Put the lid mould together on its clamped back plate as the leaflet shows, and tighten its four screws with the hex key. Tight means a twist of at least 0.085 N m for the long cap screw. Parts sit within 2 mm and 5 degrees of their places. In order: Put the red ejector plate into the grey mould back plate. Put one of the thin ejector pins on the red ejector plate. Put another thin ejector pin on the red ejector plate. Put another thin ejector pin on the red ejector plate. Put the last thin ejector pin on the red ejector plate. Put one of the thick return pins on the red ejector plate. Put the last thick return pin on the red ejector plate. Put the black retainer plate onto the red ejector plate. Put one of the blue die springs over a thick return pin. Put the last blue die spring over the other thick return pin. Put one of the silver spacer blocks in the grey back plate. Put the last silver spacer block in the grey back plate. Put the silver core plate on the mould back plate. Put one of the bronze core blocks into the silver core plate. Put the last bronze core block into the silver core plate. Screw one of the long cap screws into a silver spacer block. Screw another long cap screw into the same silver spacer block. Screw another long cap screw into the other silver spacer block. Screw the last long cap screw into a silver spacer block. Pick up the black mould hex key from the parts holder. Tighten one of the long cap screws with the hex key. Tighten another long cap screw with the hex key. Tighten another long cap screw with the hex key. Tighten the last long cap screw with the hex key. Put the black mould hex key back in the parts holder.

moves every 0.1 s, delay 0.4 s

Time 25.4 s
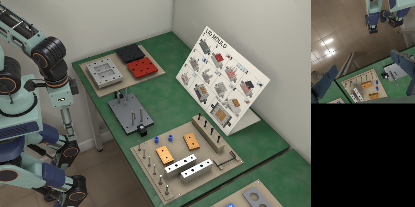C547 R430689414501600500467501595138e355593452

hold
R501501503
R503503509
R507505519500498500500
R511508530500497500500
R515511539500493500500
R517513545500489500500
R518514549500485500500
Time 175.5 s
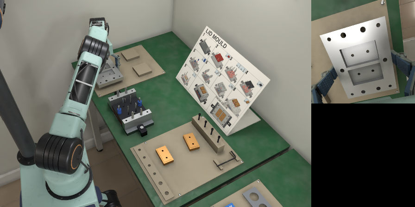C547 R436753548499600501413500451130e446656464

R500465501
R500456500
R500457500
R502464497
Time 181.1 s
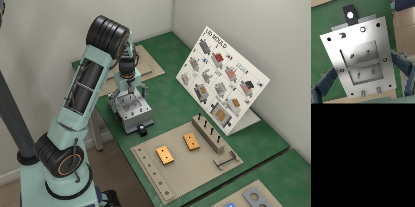C547 R472743485500600501413500452130e468612421

hold
hold
hold
R500497500
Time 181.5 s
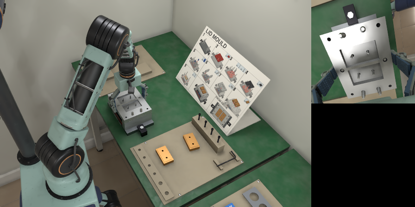C547 R472743485500600501413500451130e468612421

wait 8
R500500500500500500510
hold
hold
hold
R500499499
R500494499
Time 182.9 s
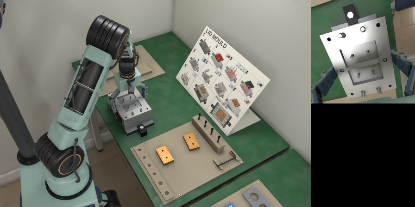C547 R472743485500600501413500451131e468612421

R500487499500500501500
R500477500
R500472500
R500472500
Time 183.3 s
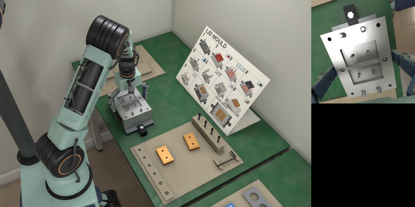C547 R472742485500600501413500451138e468612421

R500477500
R500484500
R500492500
R500497500
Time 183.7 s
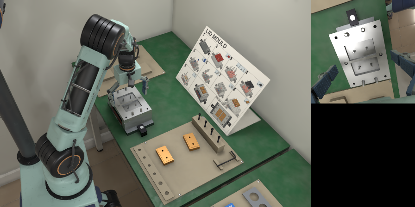C547 R472732485499600501413500451138e466608416

hold
hold
R504499496500501500460
R508499489500502500460
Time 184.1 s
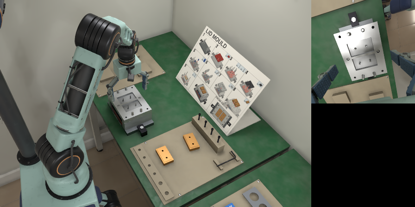C547 R472726485499600501413500451138e464605413

R514499478500508500460
R520499469500517500463
R526499462500527500500
R529500457499535500500
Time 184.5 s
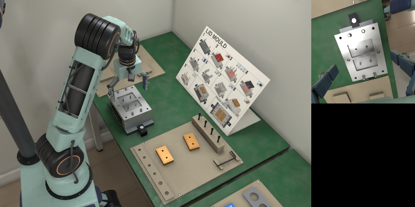C547 R473726483499600501412500452132e464605412

R529500455499538500500
R530499454499539500500
R531499454499540500500
R530500454499539500500
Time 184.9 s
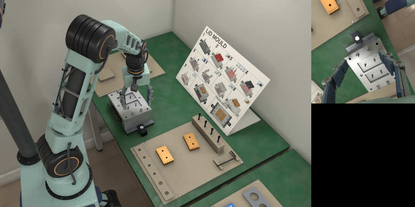C547 R483725469499600502402500482090e461601405

R529501455499538500500
R529502457499537500500
R526508462499534500500
R521515469499528499500
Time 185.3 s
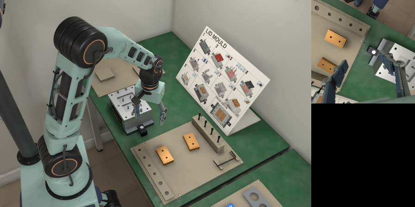C547 R496725449500600502409499541090e457598396

R512525480499520499500
R505532491499512500500
R501533498499505500500
R500529500
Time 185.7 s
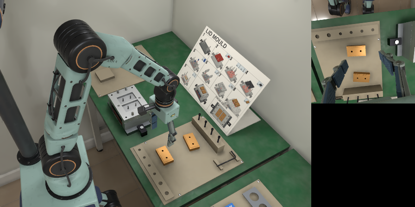C547 R508728431500600502443498582090e458597392

R500519500
R500511500
R499505500
R500502500
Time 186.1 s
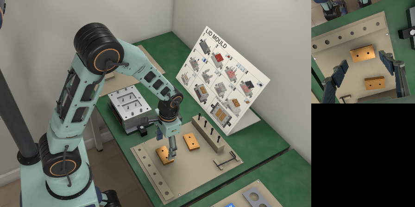C547 R511741427500600501456499590090e467601395

hold
hold
R500505500
R500510499
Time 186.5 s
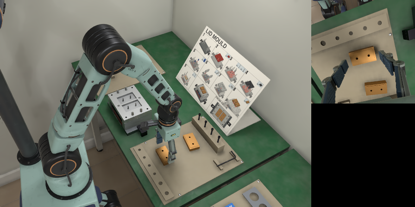C547 R511746427500600501456499590090e471603397

R500511499
R500508500
R499505500
hold
hold
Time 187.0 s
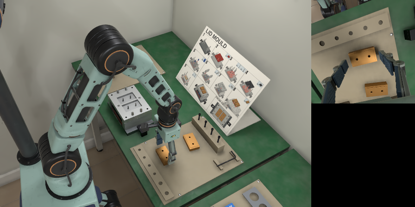C547 R511748427500600501456499590090e472604398

hold
R500500500500501500472
hold
hold
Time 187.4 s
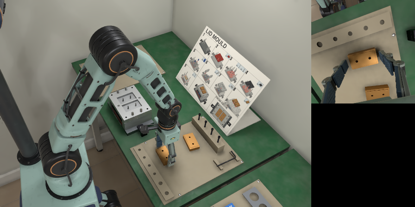C547 R511750427500600501456499590090e474606399

hold
hold
hold
R500498500
R500493501
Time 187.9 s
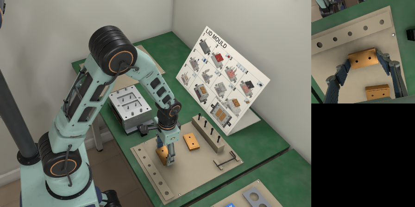C547 R511750427500600501457499590076e474606399

R501483501
R501473500
R501463500
R500457501
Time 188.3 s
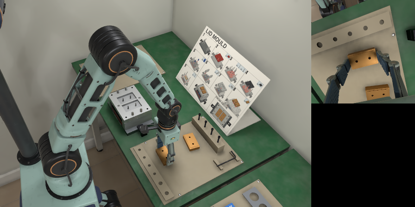C547 R511750427500600501457499590076e474606399

R500458501500499500500
R500465501500497500500
R497474506500493500500
R491483515500489500500
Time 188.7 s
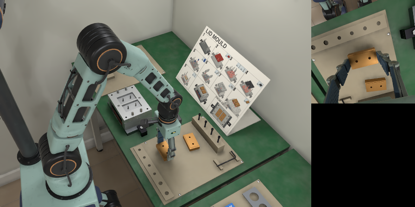C547 R511740427500600501457499590076e466601395

R487489521500486500500
R485494522500484500500
R485497522500482500500
R485498522500482500500
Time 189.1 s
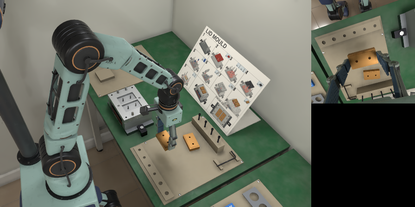C547 R510724428500600501452499588076e456596391

R485499523500482501500
R485499522501483501500
R486499522501483500500
R485498523501482500500
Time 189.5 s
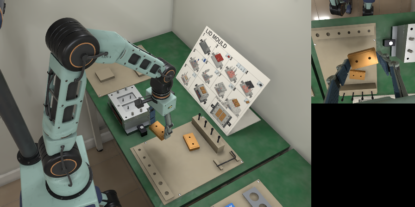C547 R504722438501600500433500574076e454596392

R486498522500482500500
R485499522500482500500
R485499522501482500500
R485499522501483500500
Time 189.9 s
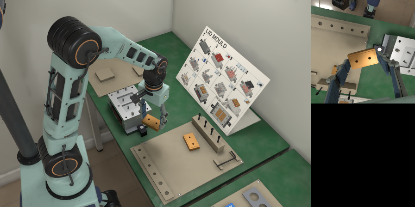C547 R497722448500600501415500553076e454596395

R485499522501483500500
R486499522501482500500
R485498522500482500500
R485498522500482500500
